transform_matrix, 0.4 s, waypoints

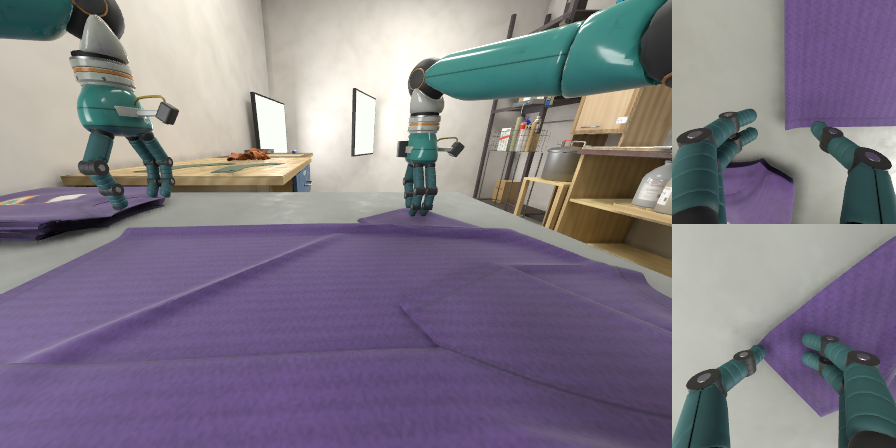R 666 -172 20, 0 0 -100, -100 -1 0, 40, tips 0 -29 145, 12 28 147, -12 28 147. L 545 314 73, 0 0 -100, -100 -1 0, 59, tips 0 39 145, 12 -38 146, -12 -37 147. Base. Head 0 20. Camera 189 0 149, 94 0 -34, 0 -100 0
right matrix: 0.012 -1.000 0.002 0.666 -1.000 -0.012 -0.004 -0.172 0.004 -0.002 -1.000 0.020; gripper: 0.040; thumb: 0.000 -0.029 0.145; index: 0.012 0.028 0.147; middle: -0.012 0.028 0.147
left matrix: 0.008 -1.000 -0.002 0.545 -1.000 -0.008 0.000 0.314 0.000 0.002 -1.000 0.073; gripper: 0.059; thumb: 0.000 0.039 0.145; index: 0.012 -0.038 0.146; middle: -0.012 -0.037 0.147
base: 0.000 0.000 0.000
head: -0.002 0.349

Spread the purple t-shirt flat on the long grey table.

right matrix: 0.012 -1.000 -0.009 0.665 -1.000 -0.012 0.002 -0.172 -0.002 0.009 -1.000 0.015; gripper: 0.033; thumb: 0.000 -0.022 0.143; index: 0.012 0.023 0.145; middle: -0.012 0.022 0.145
left matrix: 0.007 -1.000 0.000 0.545 -1.000 -0.007 0.000 0.313 0.000 0.000 -1.000 0.073; thumb: 0.000 0.038 0.146; index: 0.012 -0.038 0.147; middle: -0.012 -0.038 0.147
head: 0.015 0.348
